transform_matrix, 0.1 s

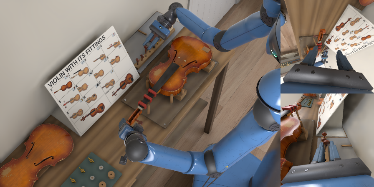R 584 -358 926, 48 75 -46, 87 -40 27, 20. L 537 180 1062, 30 -71 -64, 84 -12 53, 63. Base. Camera 309 904 2378, 14 -55 -82, -98 -22 -2
right matrix: -0.018 0.875 0.484 0.584 0.530 -0.402 0.747 -0.358 0.848 0.270 -0.456 0.926; gripper: 0.020
left matrix: 0.455 0.839 0.297 0.537 0.692 -0.124 -0.711 0.180 -0.560 0.530 -0.637 1.062; gripper: 0.063
base: 0.000 0.000 0.000

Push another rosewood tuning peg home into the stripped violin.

right matrix: -0.066 0.888 0.456 0.581 0.583 -0.337 0.740 -0.342 0.810 0.314 -0.495 0.964; gripper: 0.000
left matrix: 0.456 0.839 0.297 0.537 0.692 -0.123 -0.712 0.180 -0.560 0.530 -0.637 1.062
